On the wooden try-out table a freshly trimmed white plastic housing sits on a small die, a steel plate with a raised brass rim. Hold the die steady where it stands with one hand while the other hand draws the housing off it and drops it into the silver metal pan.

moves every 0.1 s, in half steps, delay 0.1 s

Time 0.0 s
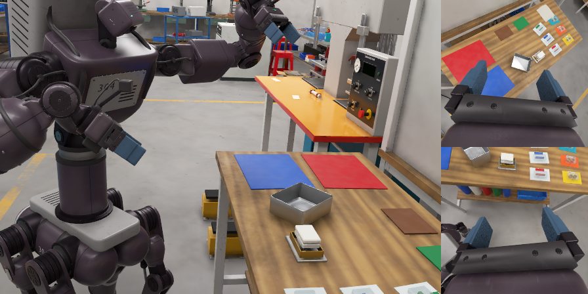C520 R463580458580560506525477406094e354598436 L554532579559562449439493421094e529556671

hold
R501510498 L503510497
R503530497503500503500e498514493 L507530495502500501500e508522496
R503552497e500530484 L508550494502500504500e517546488
R505562497503500503500e491524477 L509562492502500504500e525568482
R507570498505500504500e467460465 L504554495e527572480
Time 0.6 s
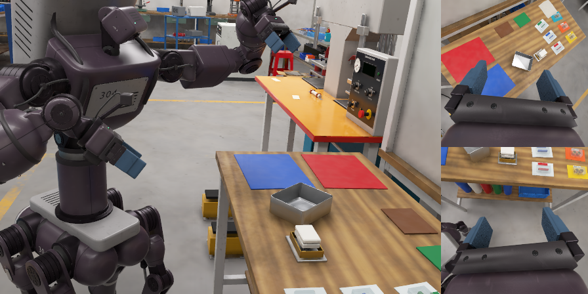C520 R464589457579561508525479406094e353601435 L556541578558564450440492421094e530561671

R504582498506500508500e474460468 L493538505e524566481
R505590497507498511500e495510481 L492530506500500497500e524558481
R508572494508500509500e510540485 L497520503500500497500e525548479
R504530495 L493498505497500497500e515522489
hold
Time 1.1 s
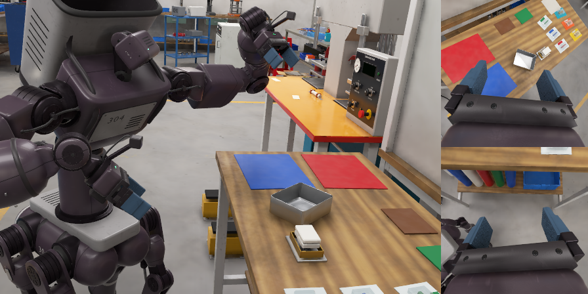C520 R466609456574566511527487404094e350602428 L555550579559563449439493421094e537579665

hold
hold
hold
R510502503 L501512483499504502500
R521502507501500498500 L500520466496508502500
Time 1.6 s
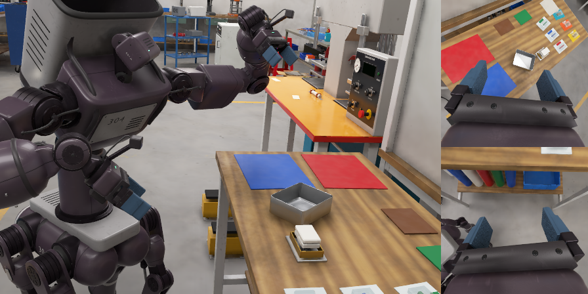C520 R466608456574566511527486405094e351602428 L554549579559562448439492421094e537579665

R539508509503502497500 L508540440493516502500
R552510512504502495500 L510550422491522505464
R563510515504504495500 L509556414488526505500
R570510516507504495500 L507556410489528504500
R571512517507504495500 L508558408490528502500
